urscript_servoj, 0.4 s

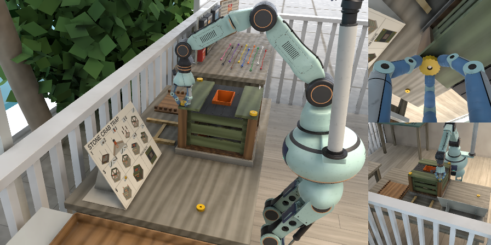R joints -1 31 85 -1 57 165, 549 10 275, 0 -1 -100, -96 -29 1, 28, tips 0 -22 146, 19 11 146, -18 11 146. Torso joints 287. Base. Camera 164 1430 951, 23 -85 -47, -96 -27 3
servoj([-0.0207, 0.5469, 1.4788, -0.0107, 0.9968, 2.8729])
rq_move(205)
set_thumb([0.000, -0.022, 0.146])
set_index([0.019, 0.011, 0.146])
set_middle([-0.018, 0.011, 0.146])
set_torso([0.287])
set_base([0.000, 0.000, 0.0000])

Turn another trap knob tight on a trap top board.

servoj([-0.0188, 0.5477, 1.4761, -0.0079, 0.9990, 2.1069])
rq_move(177)
set_thumb([0.000, -0.030, 0.146])
set_index([0.026, 0.015, 0.146])
set_middle([-0.026, 0.015, 0.146])
set_base([0.000, 0.000, -0.0001])
